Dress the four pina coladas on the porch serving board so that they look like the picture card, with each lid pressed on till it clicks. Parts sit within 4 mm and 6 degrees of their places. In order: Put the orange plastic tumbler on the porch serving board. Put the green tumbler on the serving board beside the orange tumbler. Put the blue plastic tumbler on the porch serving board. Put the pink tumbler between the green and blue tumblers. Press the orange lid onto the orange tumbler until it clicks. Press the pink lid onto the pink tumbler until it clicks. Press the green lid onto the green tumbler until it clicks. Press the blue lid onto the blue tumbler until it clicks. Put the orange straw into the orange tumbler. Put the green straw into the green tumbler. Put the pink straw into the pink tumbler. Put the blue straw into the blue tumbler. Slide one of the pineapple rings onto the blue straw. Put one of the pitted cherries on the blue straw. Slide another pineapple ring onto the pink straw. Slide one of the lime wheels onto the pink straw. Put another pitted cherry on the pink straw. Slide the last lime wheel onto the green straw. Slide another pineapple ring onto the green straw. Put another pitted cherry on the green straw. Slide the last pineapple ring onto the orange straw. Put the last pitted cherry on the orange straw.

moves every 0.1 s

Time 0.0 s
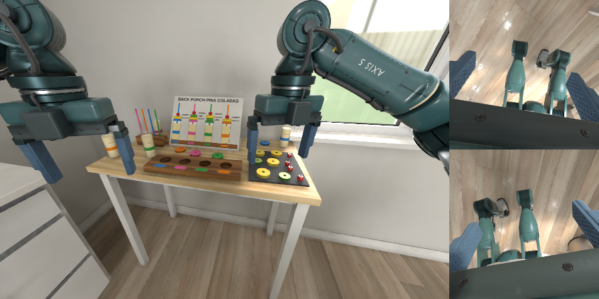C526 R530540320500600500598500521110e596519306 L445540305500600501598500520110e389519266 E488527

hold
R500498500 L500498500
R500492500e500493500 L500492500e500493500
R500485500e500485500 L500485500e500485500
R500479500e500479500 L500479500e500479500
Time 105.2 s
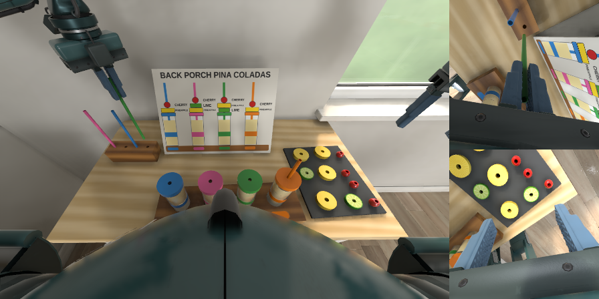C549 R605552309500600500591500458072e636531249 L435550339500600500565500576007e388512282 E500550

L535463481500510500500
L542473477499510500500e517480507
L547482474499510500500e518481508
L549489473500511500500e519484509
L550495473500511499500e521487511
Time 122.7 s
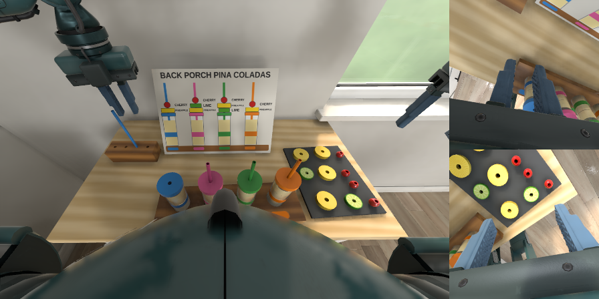C549 R605552309500600500591500458072e636531249 L442555328501600500596499526022e386509278 E500550

L457505529
L461505527
L469504522500500500500
L479503515
L489502508
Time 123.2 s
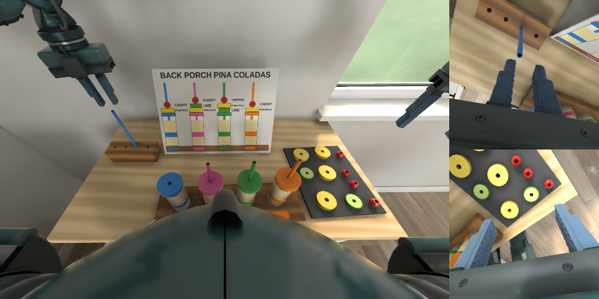C549 R605552309500600500591500458072e636531249 L423557341501600500597499526022e384513277 E500550

L496500503
hold
hold
hold
L500505500
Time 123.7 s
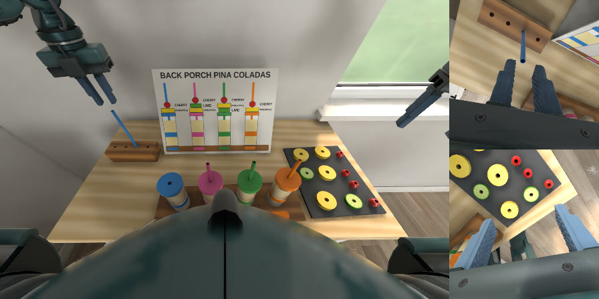C549 R605552309500600500591500458072e636531249 L422557341500600500597500526022e384513277 E500550

L499512499
L499522499
L499530500e497507499
L500532500
L500528500
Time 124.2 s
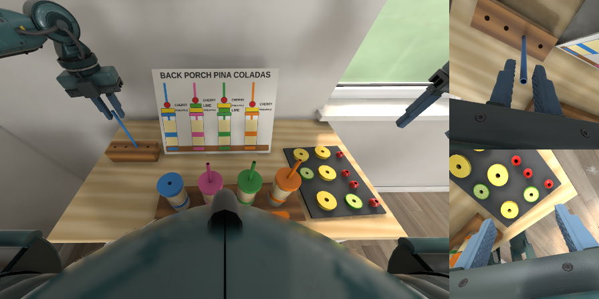C549 R605552309500600500591500458072e636531249 L422571341500600500597500526022e382517277 E500550

L500521499
L500514500
L500507500
hold
hold
L500500500500500500478
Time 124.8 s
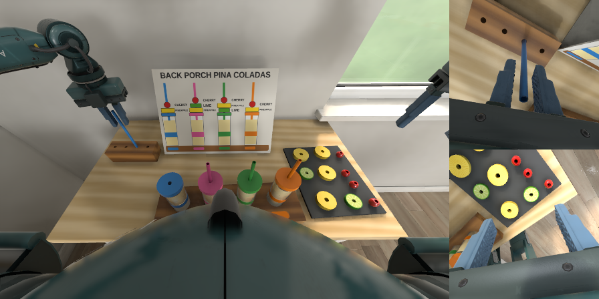C549 R605552309500600500591500458072e636531249 L422576341500600500597500526022e382519277 E500550

hold
hold
hold
hold
hold
L500499500
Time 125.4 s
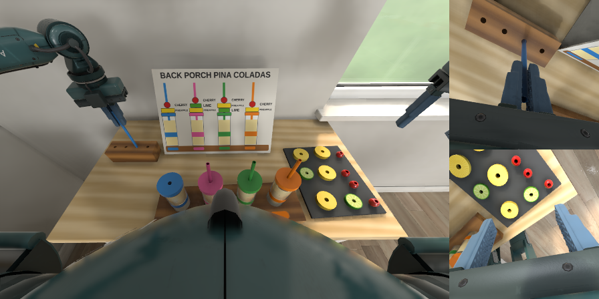C549 R605552309500600500591500458072e636531249 L422576341500600500597500526007e382519277 E500550

L500493500
L500485500
L500472500
L501460500
L504451497e506481499
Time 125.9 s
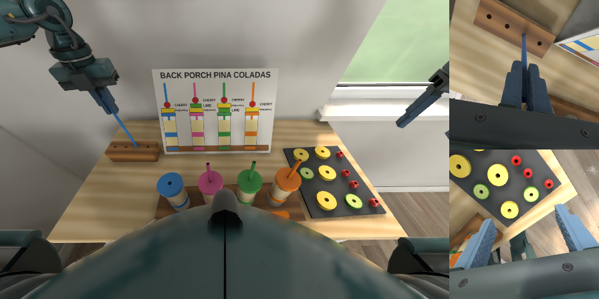C549 R605552309500600500591500458072e636531249 L422562341501600500597499526007e382516277 E500550

L508448493e507478499
L515451485e506480497
L522458477e505482496
L529467470
L534476466
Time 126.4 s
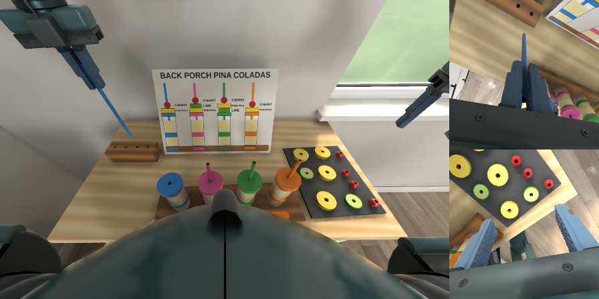C549 R605552309500600500591500458072e636531249 L433540330500600501596500526007e385506275 E500550

L536485463
L537491462
L538495461500500500500e507486498
L540499461e509484499
L540501461e512485502
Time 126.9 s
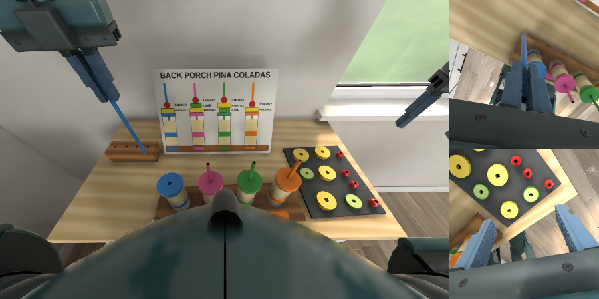C549 R605552309500600500591500458072e636531249 L454536309499600501596501526007e388499274 E500550

L539501461e514484504
L536501464e516483504
L533501467e517483504
L524502476e514488503
L515501485
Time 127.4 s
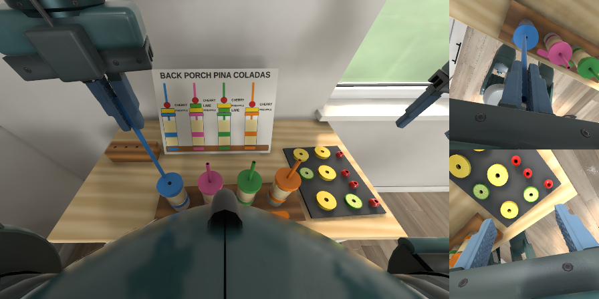C549 R605552309500600500591500458072e636531249 L469537292499600500596501526007e396490275 E500550

L507501494
L503500498
hold
hold
L500504500
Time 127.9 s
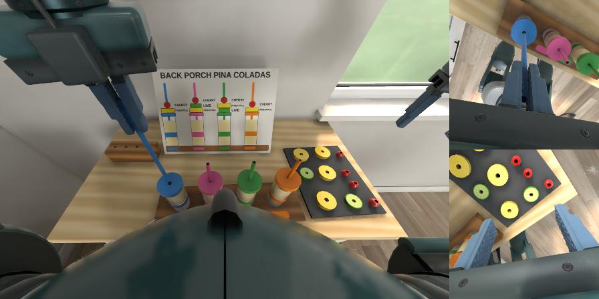C549 R605552309500600500591500458072e636531249 L471537291500600500596500526007e397490276 E500550

L500507500
L500509500
L500509500
L500508500
L500507500
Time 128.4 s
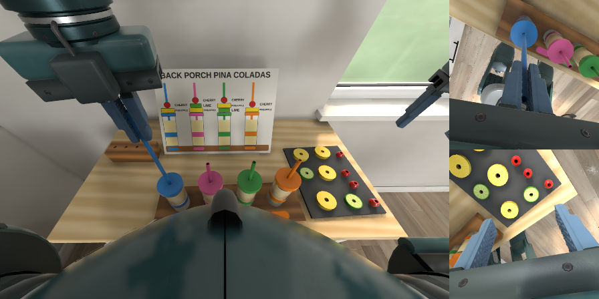C549 R605552309500600500591500458072e636531249 L471541291500600500596500526007e397491277 E500550

hold
hold
hold
L500507500
L500516501
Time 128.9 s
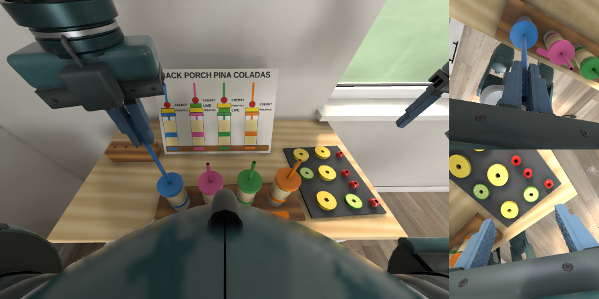C549 R605552309500600500591500458072e636531249 L471544291500600500596500526007e397492277 E500550

L500529501e499506505
L500539501e499508507
L500544500
L500544500
L500539500
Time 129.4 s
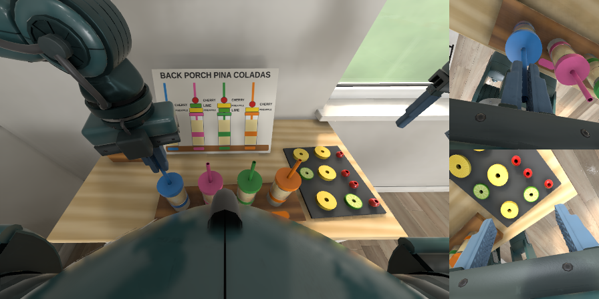C549 R605552309500600500591500458072e636531249 L471565291500600500596500526007e397497283 E500550

L500531500
L500521500e503505506
L500514500
L500507500
hold
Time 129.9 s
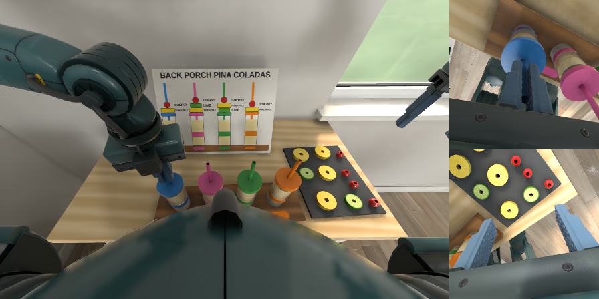C549 R605552309500600500591500458072e636531249 L471574291500600500596500526007e398501286 E500550

hold
L500500501500500500515
hold
hold
hold
R499503499500500500497 L500497500
